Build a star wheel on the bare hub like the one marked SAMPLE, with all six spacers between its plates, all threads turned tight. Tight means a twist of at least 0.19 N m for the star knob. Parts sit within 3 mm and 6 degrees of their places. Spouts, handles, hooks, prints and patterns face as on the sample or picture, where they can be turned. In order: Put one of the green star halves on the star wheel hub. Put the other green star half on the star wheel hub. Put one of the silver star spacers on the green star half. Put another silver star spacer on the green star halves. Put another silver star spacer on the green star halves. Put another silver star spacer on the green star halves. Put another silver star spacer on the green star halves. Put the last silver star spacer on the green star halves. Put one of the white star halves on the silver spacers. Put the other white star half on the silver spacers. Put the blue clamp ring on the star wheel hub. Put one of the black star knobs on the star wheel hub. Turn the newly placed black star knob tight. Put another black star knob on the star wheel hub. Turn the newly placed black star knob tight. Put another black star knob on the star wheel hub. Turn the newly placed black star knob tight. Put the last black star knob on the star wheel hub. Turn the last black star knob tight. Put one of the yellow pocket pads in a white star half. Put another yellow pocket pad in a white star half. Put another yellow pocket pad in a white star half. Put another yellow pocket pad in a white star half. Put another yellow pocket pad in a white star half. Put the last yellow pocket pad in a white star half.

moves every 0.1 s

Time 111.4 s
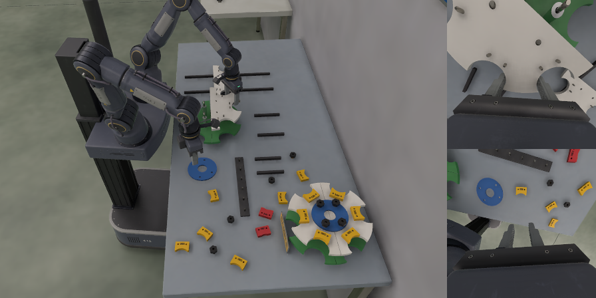C547 R470737458500600500537500407030e401647478 L506772581500600500446500584066e457658608

L498503501
L498504501
L498504500
L499503500
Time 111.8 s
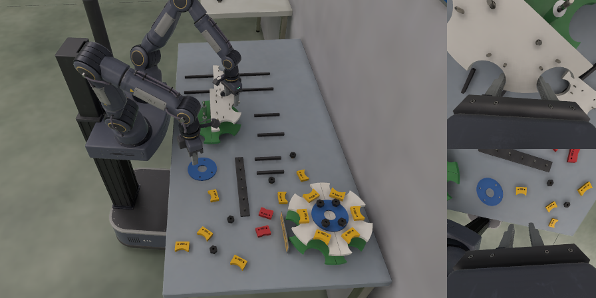C547 R470737458500600500537500407030e401647478 L506774581500600500446500584066e458659607

L499503500
L499503501
L499503501
hold
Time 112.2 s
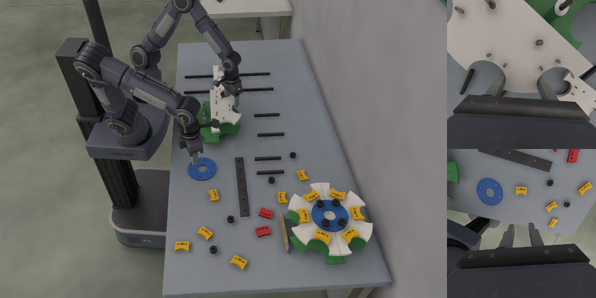C547 R470737458500600500537500407030e401647478 L506775581500600500446500584066e459659607

hold
L499500500500500499515
hold
L499501500500500500500
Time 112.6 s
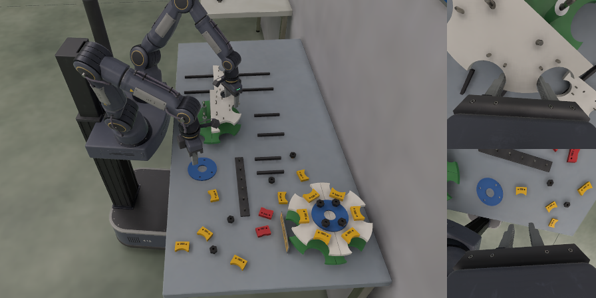C547 R470737458500600500537500407030e401647478 L506775581500600500446500584066e459659607

hold
L499500501
hold
R499499501
hold
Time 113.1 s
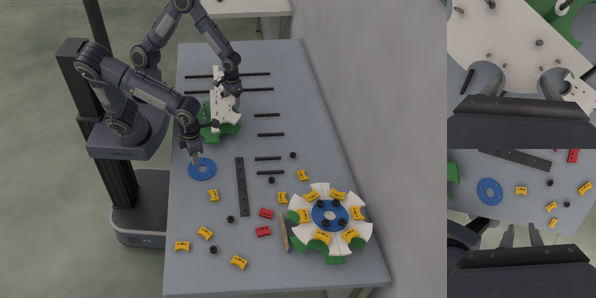C547 R470737458500600500536500407030e401647478 L506776581500600500446500584081e459660607

hold
L499489501
L499478503500500500505
L499469512
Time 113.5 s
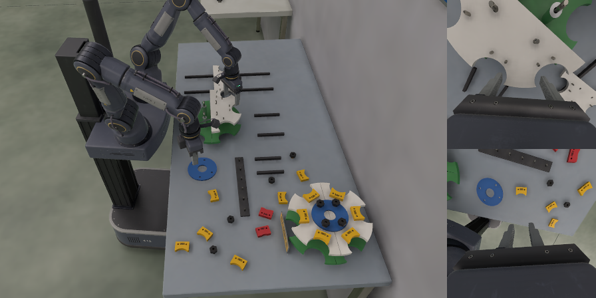C547 R470737458500600500537500407030e401647478 L506769582500600500446500584081e456658608

L499467525
L500479545
L500495560
L499506566
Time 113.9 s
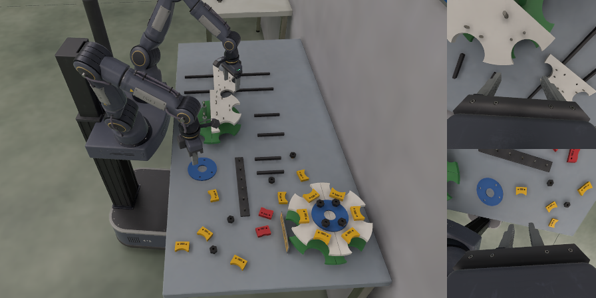C547 R470737458500600500537501407030e401647478 L507763603500600500446500584086e449654619

L499510566
L499513564
L500515566
L500517563
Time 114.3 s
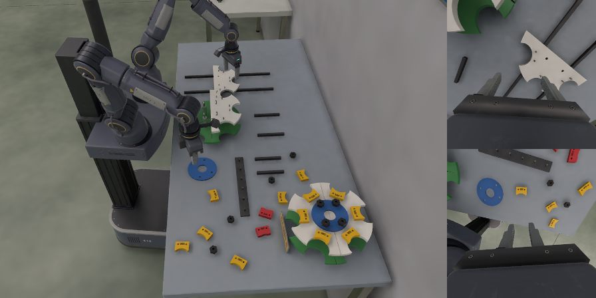C547 R470737458500600500537500407030e401647478 L507769631500600500446500584086e449656630

L499520561
L499523562
L500525559
L500525554
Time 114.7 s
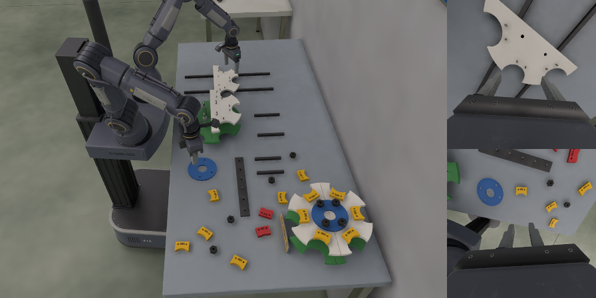C547 R470737458500600500537500407030e401647478 L507780658500600500446500584086e454664641

L499523544
L499520528
L500516512
L500508503
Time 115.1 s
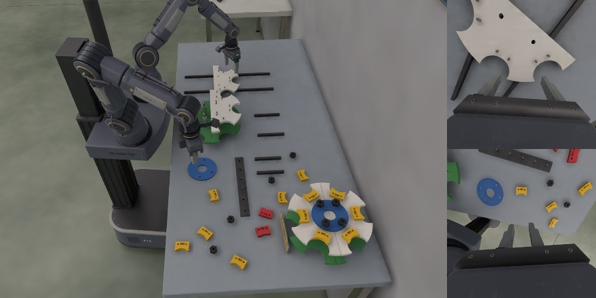C547 R470737458500600500537500407030e401647478 L508788669500600500446500584086e458672647

hold
hold
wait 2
L499499499
L499499498
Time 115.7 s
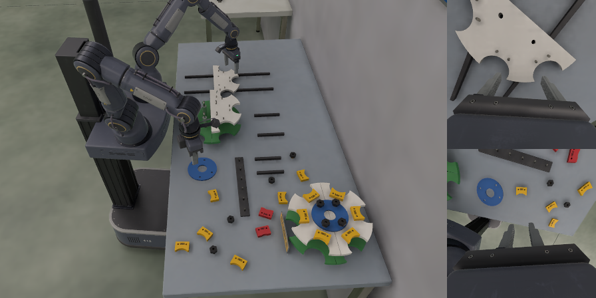C547 R470737458500600500537500407030e401647478 L508788668500600500446500584086e458672647

hold
hold
hold
L500506500
L500513500
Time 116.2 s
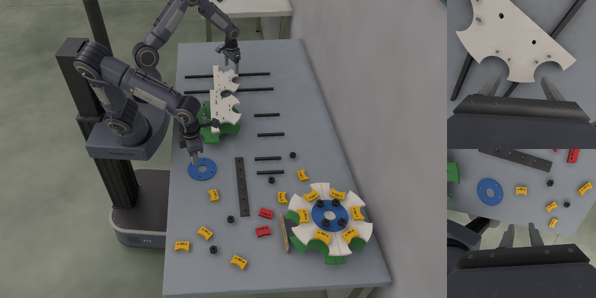C547 R470737458500600500537500407030e401647478 L508789668500600500446500584086e459672647

L500519501
L499521500
L499519500
L499512500
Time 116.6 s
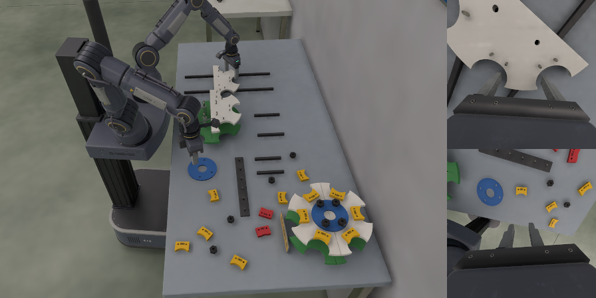C547 R470737458500600500537500407030e401647478 L508798668500600500446500584086e463678649

L499506500
hold
hold
L499499499500500500468
hold
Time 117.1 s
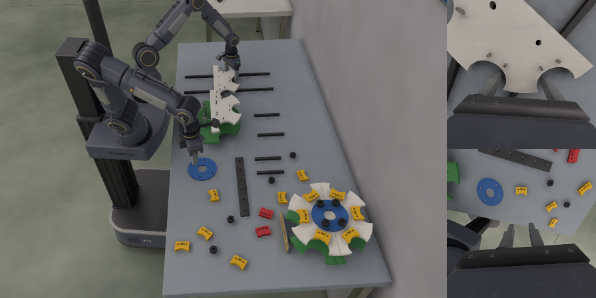C547 R470737458500600500537500407030e401647478 L508800668500600500446500584086e463679649

L499499500
hold
hold
hold
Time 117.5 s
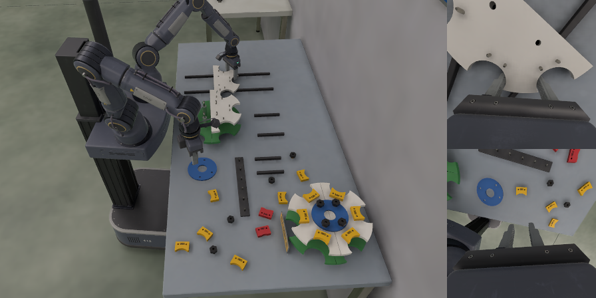C547 R470737458500600500537500407030e401647478 L508800668500600500446500584066e463679649

hold
hold
L499489500
L500478498500501500500
L502467487500507500500
